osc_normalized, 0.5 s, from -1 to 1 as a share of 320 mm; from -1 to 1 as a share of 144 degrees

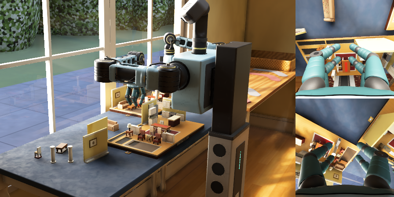R 401 -361 200, 0 0 -100, -50 86 0, 57, tips 19 -36 131, 19 37 131, -19 36 131, -19 -36 131. L 398 -26 135, 0 0 -100, -5 -100 0, 20, tips 19 18 131, 19 -18 131, -19 -18 131, -19 18 131. Base. Camera -652 1514 671, 52 -81 -27, -84 -54 1

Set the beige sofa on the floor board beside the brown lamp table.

[0.000, 0.000, 0.000, 0.000, 0.000, 0.000, -0.02, 0.000, 0.000, 0.000, 0.000, 0.000, 0.000, 0.000, 0.000, 0.000, 0.000, 0.000, 0.000, 0.268, 0.092, -0.162, 0.000, 0.002, -0.013, 0.63, 0.000, 0.000, 0.000, 0.000, 0.000, 0.000, 0.000, 0.000, 0.000, 0.000, 0.000, 0.000, 0.000, 0.000, 0.000]
